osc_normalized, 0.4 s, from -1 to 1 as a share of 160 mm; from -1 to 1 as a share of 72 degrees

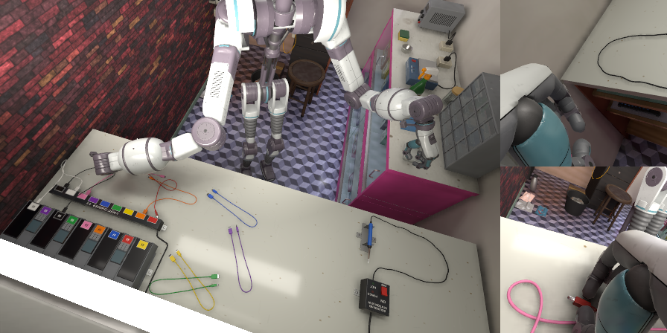R 283 -744 -3, -8 -8 -99, -65 76 -1, 3, tips 25 40 132, 27 74 134, 9 54 90. L 621 482 201, 0 1 -100, -94 -34 0, 2, tips 24 -42 133, 27 -75 135, 9 -54 93. Base. Camera 1010 -382 1102, -48 15 -86, 22 97 5

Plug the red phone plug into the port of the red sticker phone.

[0.009, 0.004, -0.002, 0.000, 0.000, 0.000, 1.00, 0.000, 0.027, -0.002, 0.001, -0.023, -0.004, 0.000, 0.005, -0.031, 0.000, 0.000, 0.000, 0.000, 0.000, 0.000, 0.96, 0.000, 0.000, 0.000, 0.000, 0.000, 0.000, 0.000, 0.000, 0.000, 0.000, 0.000, 0.000]
